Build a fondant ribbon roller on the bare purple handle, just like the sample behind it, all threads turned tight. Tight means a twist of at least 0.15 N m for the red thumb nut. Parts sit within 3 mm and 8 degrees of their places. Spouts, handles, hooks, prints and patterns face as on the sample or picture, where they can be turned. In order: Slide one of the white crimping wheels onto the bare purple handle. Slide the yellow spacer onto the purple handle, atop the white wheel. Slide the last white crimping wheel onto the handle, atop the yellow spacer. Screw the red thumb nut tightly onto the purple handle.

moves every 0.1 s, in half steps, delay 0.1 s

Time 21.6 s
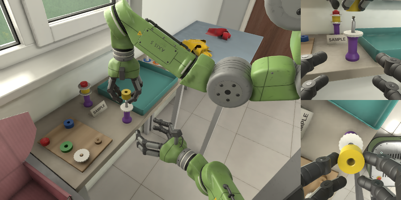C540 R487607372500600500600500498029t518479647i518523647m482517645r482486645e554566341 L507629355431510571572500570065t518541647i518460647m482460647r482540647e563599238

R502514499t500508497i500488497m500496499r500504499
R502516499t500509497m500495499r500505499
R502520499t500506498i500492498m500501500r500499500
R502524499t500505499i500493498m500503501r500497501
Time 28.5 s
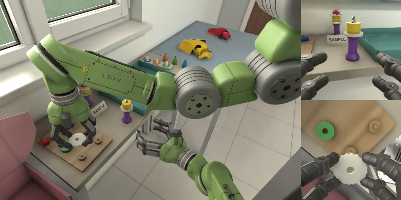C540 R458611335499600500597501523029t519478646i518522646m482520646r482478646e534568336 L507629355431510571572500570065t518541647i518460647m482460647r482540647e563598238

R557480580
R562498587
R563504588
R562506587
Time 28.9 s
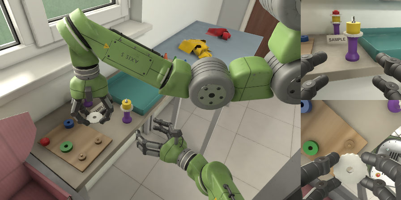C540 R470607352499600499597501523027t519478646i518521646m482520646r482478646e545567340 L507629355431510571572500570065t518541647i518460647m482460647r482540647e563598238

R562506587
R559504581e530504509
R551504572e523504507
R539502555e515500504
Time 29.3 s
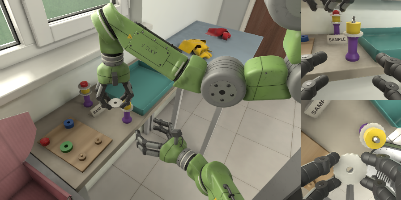C540 R481608368499600499597501523027t519478646i518521646m482520646r482478646e551567342 L507629355431510571572500570065t518541647i518460647m482460647r482540647e563599238

R526502535e510498502
R514500518e504498500
Re500500500
R504498498502500499500
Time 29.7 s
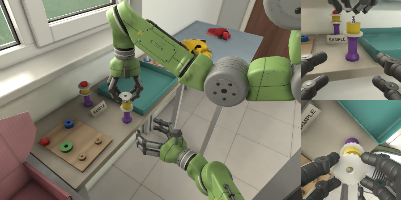C540 R487609377499600499597501523027t519478646i518521646m482520646r482478646e553567343 L507629355431510571572500570065t518541647i518460647m482460647r482540647e563598238

hold
hold
R502506499
R503512501
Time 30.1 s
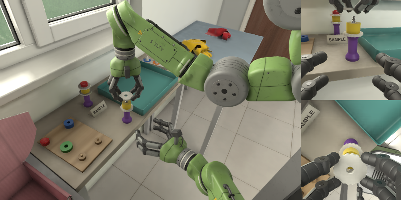C540 R487609377500600500597500523027t519478646i518521646m482520646r482478646e553567343 L507629355431510571572500570065t518541647i518460647m482460647r482540647e563598238

R503518501i501483494m501483494r501517494
R502520499
R502520499
R501518497
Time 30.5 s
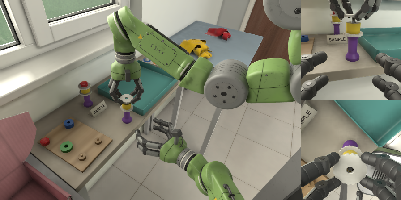C540 R487613377500600500597500523027t519478646i518521646m482520646r482478646e553569342 L507629355431510571572500570065t518541647i518460647m482460647r482540647e563598238

R501510497i501483494m501483494r501517494
Ri501483494m501483494r501517494
Ri501483493m501484494r501517494
Ri501483493m501484494r501517494
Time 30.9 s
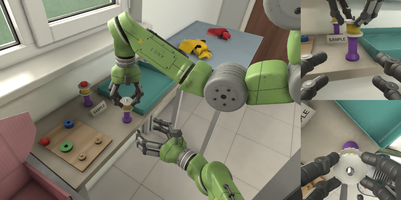C540 R487615377500600500597500523027t519478646i518521646m482520646r482478646e554571342 L507629355431510571572500570065t518541647i518460647m482460647r482540647e563598238

Rt499509497i501487496m501488496r501513496 Lt500497500i500503500m500503500r500497500
Rt500503499i500496499m500496499r500505499 L495500504t500492500i500508500m500508500r500492500
R502498499500498500500t500499500i500501500m500501500r500499500 L491500508500502500500t500488500i500512500m500512500r500488500
R502500499500496500500t500499500i500501500m500501500r500499500 L486500513500504500500t500492500i500507500m500507500r500493500
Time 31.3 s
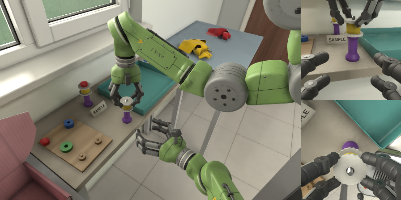C540 R487615377500600500597500523029t519477646i518522646m482521646r482478646e554571342 L506629356431510571572500570055t518536647i518464647m482464647r482536647e563598239

R502500499500496500500t500498500i500501500m500501500r500498500 L484500513500506500500t500490498i500514497m500514497r500486497
Rt500498500i500502500m500502500r500498500 L482502514500506500500t500498500i500502500m500502500r500498500
R502496499500498500500t499495500i500505500m500507500r500495500 L484502513500506500500t500494499i500510498m500510498r500490498
R501488497t499494500i500507500m500508500r500494500 L485500515502506499500t500482495i500524492m500524492r500476492
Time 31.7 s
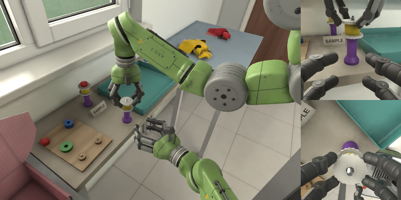C540 R488615377500600500597500525034t520474646i518524646m482523646r482475646e554571342 L503630359434510574574500567036t518527646i518475646m482475646r482525646e562598241

R501476497t499496500i500505500 L485500515t500500501i500499501m500499501r500501501
R492458492m500503500r500498500 L486500513500504500500t500506502
R478446485 L487500510i500485504m500485504r500515504
R452462471 L492502506500502500500
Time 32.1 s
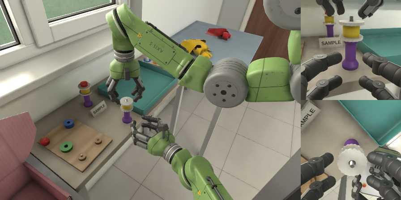C540 R486609377500600500597500525044t518470646i518530646m482530646r482470646e553568343 L499630362436510576577500564031t518525646i518478646m482478646r482522646e561598245

R426488456
R412508449 L501500497
R409514446498500501500
R411514445496502500500
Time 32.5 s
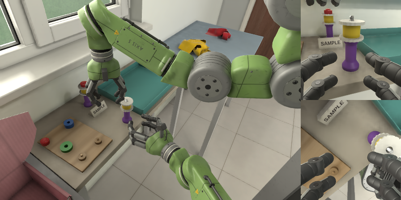C540 R470607368501600500597499526045t518470646i518530646m482530646r482470646e542565344 L499630363437510577577500564037t518527647i518473647m482473647r482527647e560598246

R411514447
R411514447496502502500
R411516447
R411516447497502503500
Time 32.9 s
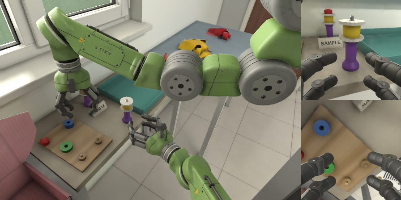C540 R451611356502600497597499524045t518470646i518530646m482530646r482470646e525565344 L499630363437510577577500564037t518527647i518473647m482473647r482527647e560598246

R411516447497502503500
R411520447496502502500
R417526451e426486486 Le500498500
R438540462499502503500
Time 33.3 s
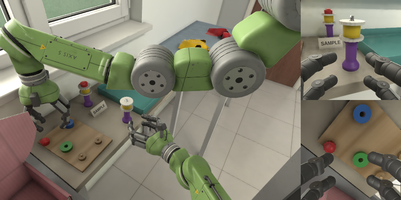C540 R430616344503600495597498523045t518470646i518530646m482530646r482470646e504561341 L499630363437510577577500564037t518527647i518473647m482473647r482527647e560598246

R461550476
R482544488
R496530495
R502516499
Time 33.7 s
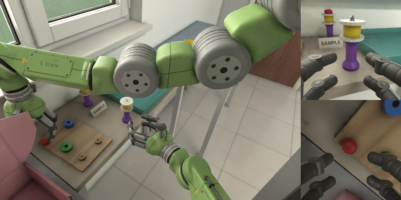C540 R424625341503600495597499523045t518470646i518530646m482530646r482470646e500561340 L499630363437510577577500564037t518527647i518473647m482473647r482527647e561598246

R502506499499500503500
hold
R502498499
R502500499t500502500i500498500m500498500r500502500 L500498500
R502506499t500501500 L494500507
